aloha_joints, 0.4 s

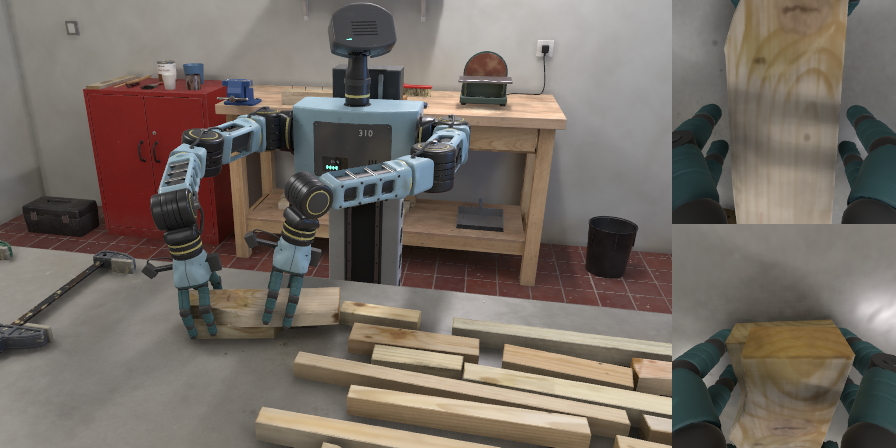R joints 93 18 -101 40 -70 84 6, 625 -175 24, -4 17 -98, -97 -24 0, 81, tips 18 -49 131, 19 48 132, -19 49 132, -19 -49 132. L joints 92 1 -90 47 -81 77 -121, 598 -39 55, 8 -26 -96, -97 -25 -2, 107, tips 19 62 131, 19 -62 131, -19 -61 131, -19 61 131. Torso joints 613. Camera 1517 287 614, -90 -21 -38, -23 97 -1
[1.608, 0.025, -1.579, 0.819, -1.415, 1.345, -2.108, 0.96, 0.019, 0.062, 0.131, 0.019, -0.062, 0.131, -0.019, -0.061, 0.131, -0.019, 0.061, 0.131, 1.627, 0.317, -1.771, 0.693, -1.220, 1.475, 0.108, 0.73, 0.018, -0.049, 0.131, 0.019, 0.048, 0.132, -0.019, 0.049, 0.132, -0.019, -0.049, 0.132, 0.613]

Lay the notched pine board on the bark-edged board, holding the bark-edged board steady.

[1.675, 0.043, -1.549, 0.834, -1.389, 1.414, -2.099, 0.94, 0.019, 0.061, 0.131, 0.019, -0.061, 0.131, -0.019, -0.061, 0.131, -0.019, 0.062, 0.131, 1.618, 0.316, -1.773, 0.688, -1.223, 1.466, 0.101, 0.59, 0.019, -0.029, 0.131, 0.019, 0.014, 0.129, -0.019, 0.015, 0.129, -0.019, -0.016, 0.129, 0.612]
